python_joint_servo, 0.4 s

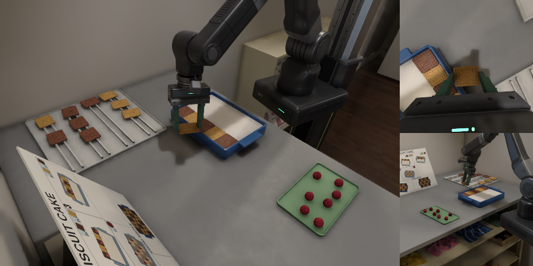R joints -12 42 83 12 46 -73, 597 85 938, 11 18 -98, 97 -22 7, 59. Torso joints 487. Base. Camera 885 628 1419, -40 -66 -64, -87 49 4
arm.servo_j([-0.210, 0.742, 1.451, 0.217, 0.811, -1.281])
arm.gripper.move(0.059)
torso.move(0.487)
base.move(0.000, 0.000, 0.000)

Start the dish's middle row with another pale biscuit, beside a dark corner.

arm.servo_j([-0.354, 0.611, 1.730, 0.200, 0.699, -1.486])
arm.gripper.move(0.056)
